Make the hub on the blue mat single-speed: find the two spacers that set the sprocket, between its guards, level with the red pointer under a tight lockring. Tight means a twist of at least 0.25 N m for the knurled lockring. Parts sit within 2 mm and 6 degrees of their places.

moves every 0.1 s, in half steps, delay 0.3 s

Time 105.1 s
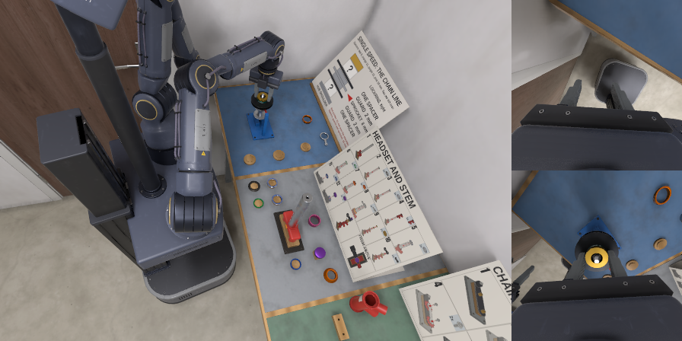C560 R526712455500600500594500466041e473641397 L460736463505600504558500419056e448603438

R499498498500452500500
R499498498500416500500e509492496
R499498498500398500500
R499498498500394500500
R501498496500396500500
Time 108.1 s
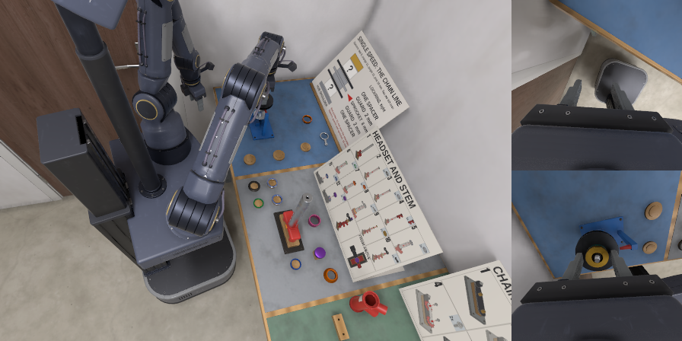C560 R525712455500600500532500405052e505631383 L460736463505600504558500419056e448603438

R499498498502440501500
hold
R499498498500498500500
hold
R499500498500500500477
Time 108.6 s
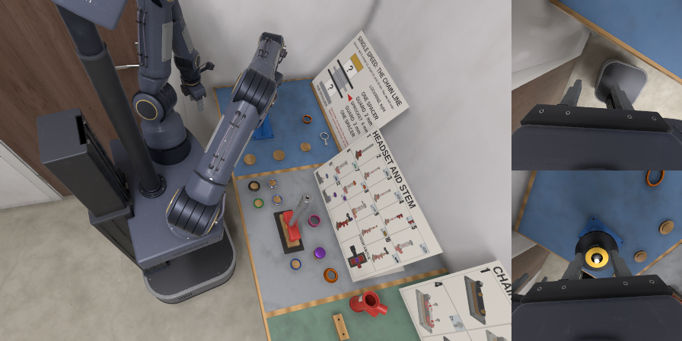C560 R525712455500600500583500445052e510632381 L460736463505600504558500419056e448603438

R499500498500504500500
R499498498501514498500
R499498498501548498500
R499498498500584500500e477494508
R499498498500602500500
R499498498500604500500
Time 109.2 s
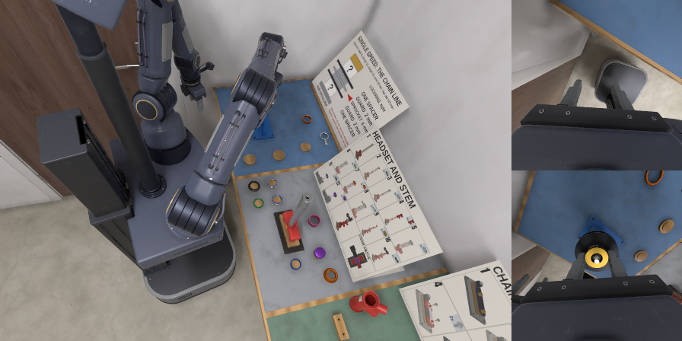C560 R526712455500600500578500437041e509631381 L460736463505600504558500419056e448603438

R497498497500604500500
R497498497500604500500
R496498499500604500500
R498498499500604500500e470500513
R498498499500604500500
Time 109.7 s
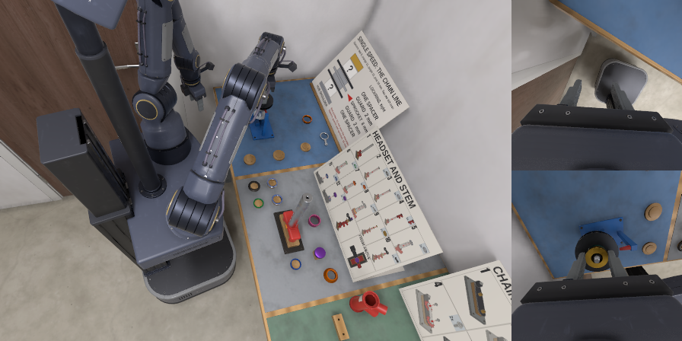C560 R526712455500600500492500400041e502630384 L460736463505600504558500419056e448603439

R498498499500604500500
R498498499500606500500
R498498499501606498500
R498498499501604498500
R498498499500606500500e472508513
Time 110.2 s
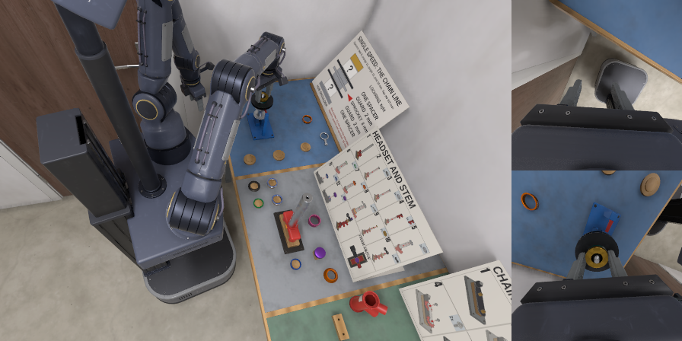C560 R526712455500600500418499443041e497630386 L460736463505600504558500419056e448603439

R498498499500602500500
R500498500501606498500
R500498500501606498500
R500498500501604498500
R500498500501604498500
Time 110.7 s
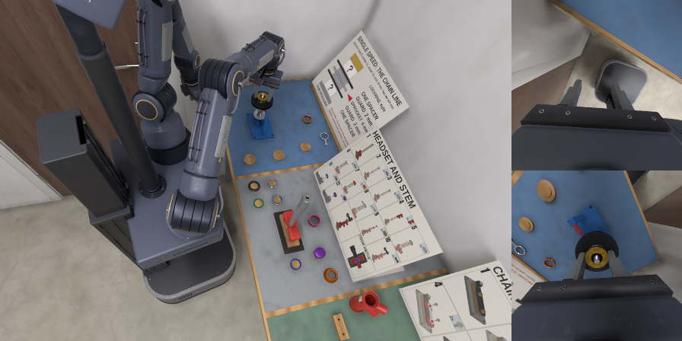C560 R525712455499600499412500548041e489631389 L460736463505600504558500419056e448603439

R500498500501604498500e474514514
R500498500501604498500
R501498498501604498500
R501498498500604500500
R501498498500606500500
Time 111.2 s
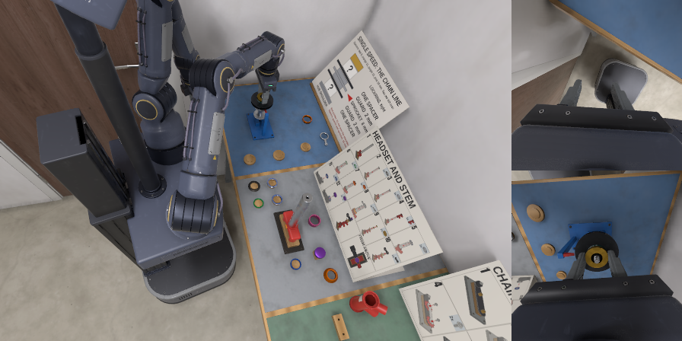C560 R525712455499600500494500600041e482634392 L460736463505600504558500419056e448603438

R501498498500606500500e478518515
R501498498500604500500
R501498498501608498500
R499498498500492500500
hold
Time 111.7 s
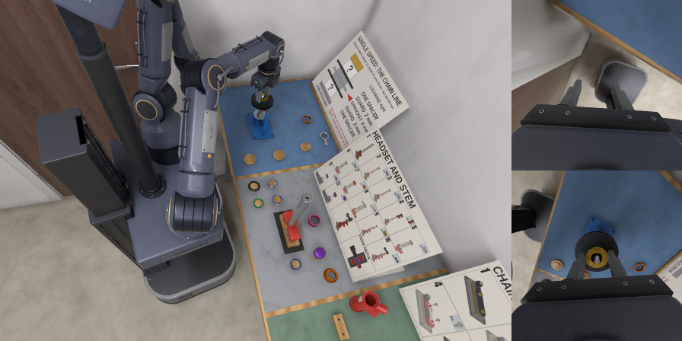C560 R525712455499600500580500560041e477638395 L460736463505600504558500419056e448603439

hold
R499498496500496500500
hold
R499498496500498500500
R499498496500528500500
R499498496500564500500e487514509
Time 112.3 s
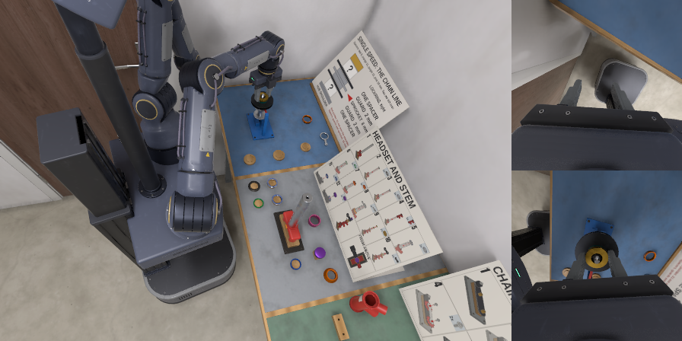C560 R525712455499600500584500554041e478637395 L460736463505600504558500419056e448603439

R499498498500556500500
hold
hold
R499500498500536500500
R499500498500564500500
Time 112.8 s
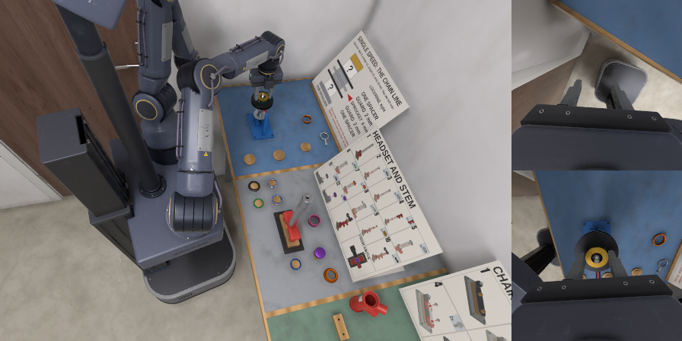C560 R525712455499600500597501525042e476639396 L460736463505600503558500419056e448603438

R499500498500546500500
R499498498500518500500
hold
hold
R499498498500504500528
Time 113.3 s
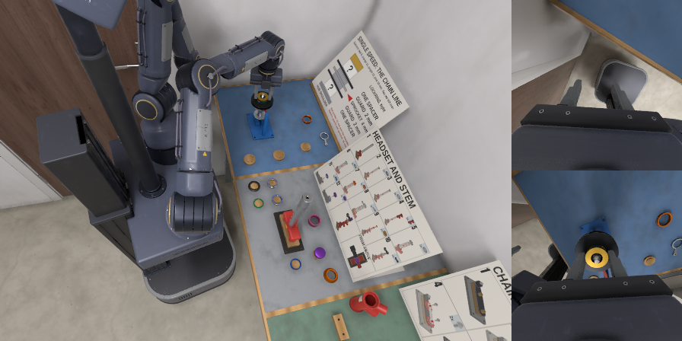C560 R525712455499600500600501495042e475640397 L460736463505600504558500419056e448603438

R499496498
hold
R499494498
hold
R499492496
R499476496
R499456496
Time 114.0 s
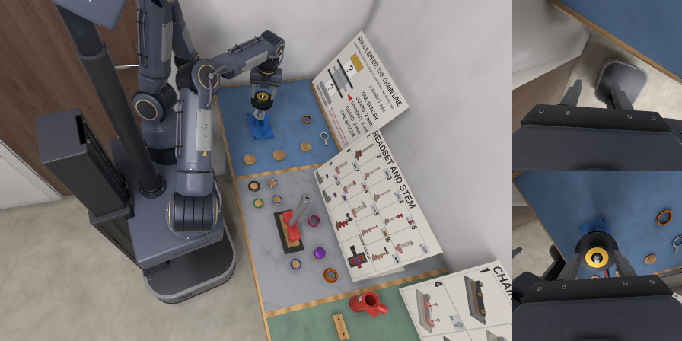C560 R525711455499600500600501494070e475640397 L460736463505600504558500419056e448603438

R497432489
R492416477
R484414465e479458470
R481430454e471460468
R482448460e475468471
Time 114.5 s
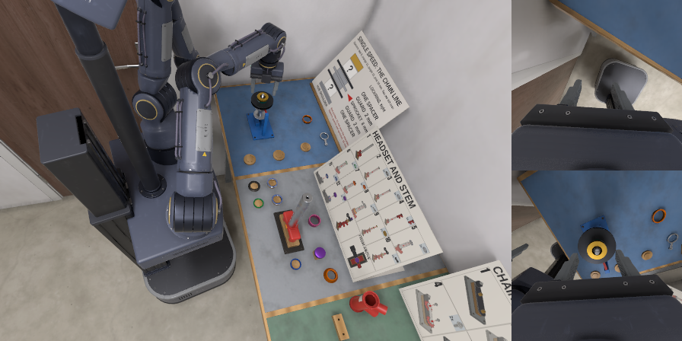C560 R525700454499600500600501494070e475634393 L460736463505600504558500419056e448603438

R489468470
R496484484
hold
hold
hold
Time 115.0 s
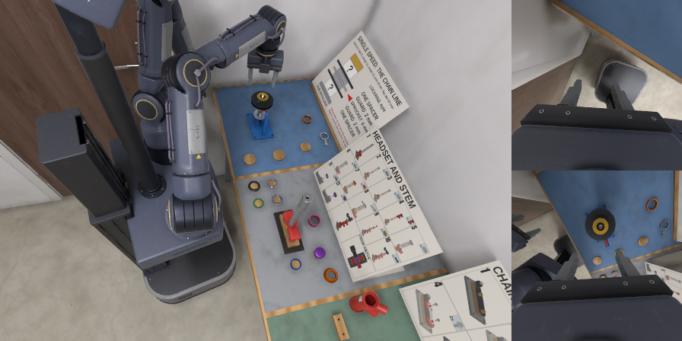C560 R521685445500600500600501494070e469626386 L460736463505600504558500419056e448603439

hold
hold
hold
hold
hold
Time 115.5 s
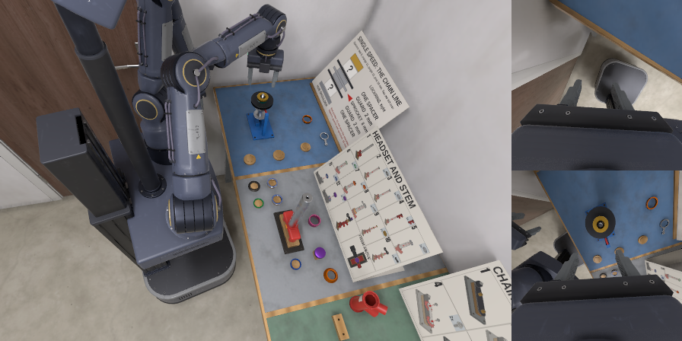C560 R521685445499600500600501494070e469626386 L460736463505600504558500419056e448603439

hold
hold
hold
hold
hold
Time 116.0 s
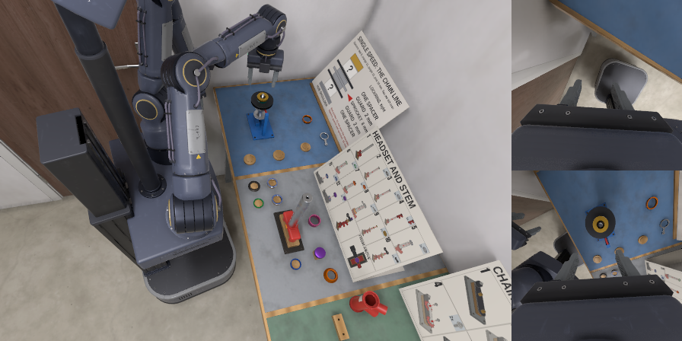C560 R521685445499600500600501494070e469626386 L460736463505600504558500419056e448603439

done
